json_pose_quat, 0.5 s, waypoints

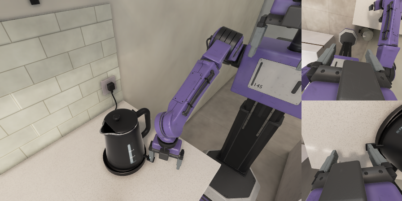R 615 -193 45, 0 0 -100, 40 -92 0, 94. L 423 -30 458, 0 0 -100, 0 -100 0, 94. Camera 908 2 634, -57 -52 -63, -68 74 0
{"right": {"position": [0.615, -0.193, 0.045], "rotation": [0.002, 0.979, 0.206, 0.000], "gripper": 0.094}, "left": {"position": [0.423, -0.030, 0.458], "rotation": [0.001, 1.000, 0.000, 0.000], "gripper": 0.094}}

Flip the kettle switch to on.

{"right": {"position": [0.601, -0.161, 0.122], "rotation": [0.000, 0.978, 0.206, 0.000]}, "left": {"position": [0.423, -0.031, 0.459]}}
